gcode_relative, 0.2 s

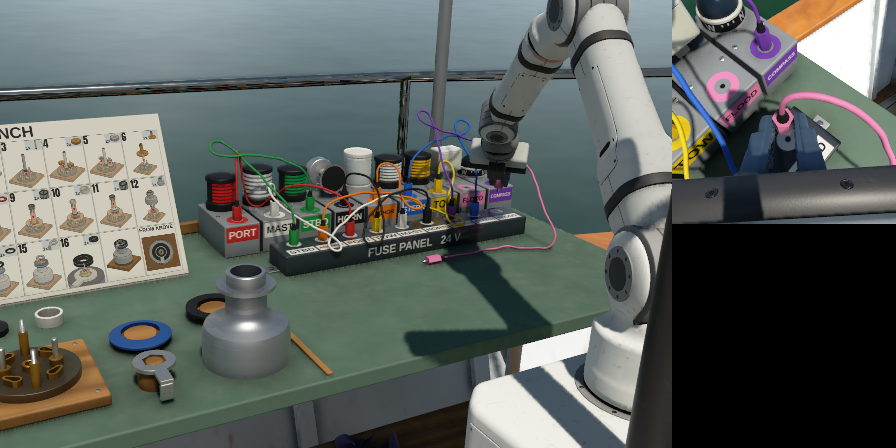R 728 -312 963, 50 -50 -71, -71 -71 0, 16. Camera -517 771 1429, 82 -46 -34, -48 -88 3

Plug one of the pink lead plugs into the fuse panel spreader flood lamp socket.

G91 G1 X0.3 Y0.0 Z-5.9 A0.0 B0.0 C0.0 S0.4
